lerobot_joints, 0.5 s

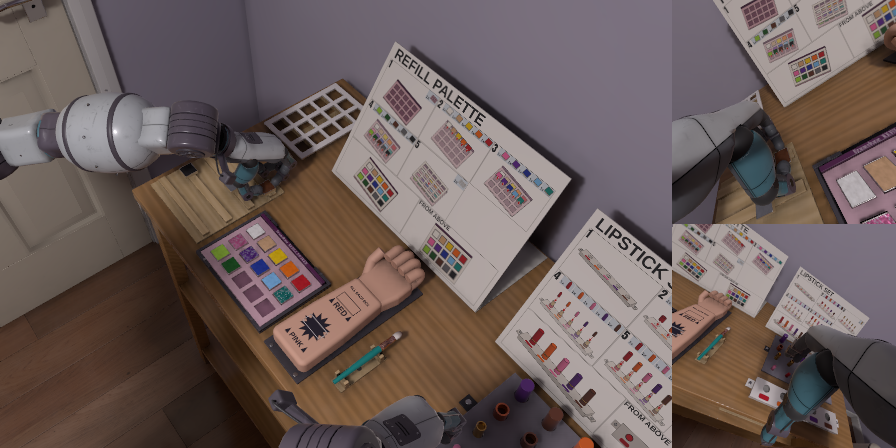R joints 90 63 -27 132 -115 101 -130, 626 -298 181, 0 0 -100, 100 0 0, 119, tips 21 -14 152, 30 130 154, 6 130 155. L joints 89 59 -47 114 48 -81 49, 769 313 16, 0 -1 -100, -100 -8 0, 10, tips 24 -35 133, 27 -78 135, 9 -54 90. Torso joints 268. Camera 402 -493 1083, 33 49 -81, 83 -55 0
{"right_j1.pos": 90.2, "right_j2.pos": 63.1, "right_j3.pos": -26.8, "right_j4.pos": 131.9, "right_j5.pos": -114.9, "right_j6.pos": 101.0, "right_j7.pos": -130.4, "right_grip.pos": 100, "right_thumb_x.pos": 21.3, "right_thumb_y.pos": -13.5, "right_thumb_z.pos": 151.9, "right_index_x.pos": 30.0, "right_index_y.pos": 129.6, "right_index_z.pos": 153.6, "right_middle_x.pos": 5.7, "right_middle_y.pos": 130.2, "right_middle_z.pos": 154.5, "left_j1.pos": 89.0, "left_j2.pos": 59.2, "left_j3.pos": -47.4, "left_j4.pos": 113.9, "left_j5.pos": 48.5, "left_j6.pos": -80.7, "left_j7.pos": 49.3, "left_grip.pos": 9, "left_thumb_x.pos": 24.4, "left_thumb_y.pos": -35.4, "left_thumb_z.pos": 132.7, "left_index_x.pos": 26.5, "left_index_y.pos": -78.3, "left_index_z.pos": 135.0, "left_middle_x.pos": 8.8, "left_middle_y.pos": -54.2, "left_middle_z.pos": 89.7, "t1.pos": 267.8}

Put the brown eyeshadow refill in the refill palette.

{"right_j1.pos": 90.1, "right_j2.pos": 63.2, "right_j3.pos": -26.8, "right_j4.pos": 131.9, "right_j5.pos": -114.8, "right_j6.pos": 100.9, "right_j7.pos": -130.4, "right_grip.pos": 100, "right_thumb_x.pos": 21.2, "right_thumb_y.pos": -13.5, "right_thumb_z.pos": 151.9, "right_index_x.pos": 30.0, "right_index_y.pos": 129.5, "right_index_z.pos": 153.6, "right_middle_x.pos": 5.7, "right_middle_y.pos": 130.2, "right_middle_z.pos": 154.5, "left_j1.pos": 89.7, "left_j2.pos": 58.9, "left_j3.pos": -47.2, "left_j4.pos": 118.5, "left_j5.pos": 47.0, "left_j6.pos": -84.3, "left_j7.pos": 52.2, "left_grip.pos": 0, "left_thumb_x.pos": 24.9, "left_thumb_y.pos": -38.7, "left_thumb_z.pos": 132.0, "left_index_x.pos": 27.2, "left_index_y.pos": -74.7, "left_index_z.pos": 134.1, "left_middle_x.pos": 8.8, "left_middle_y.pos": -54.2, "left_middle_z.pos": 82.2, "t1.pos": 267.8}
